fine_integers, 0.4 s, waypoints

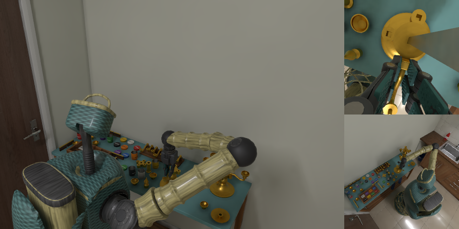R 520 -39 141, 6 2 -100, 31 -95 0, 13. Camera -463 -869 1174, 68 57 -46, 66 -75 4
51991,-3933,14089,-30897,-4932,-1020,1316

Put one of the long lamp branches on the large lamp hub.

52004,-3985,14021,-30900,-4930,-979,2816
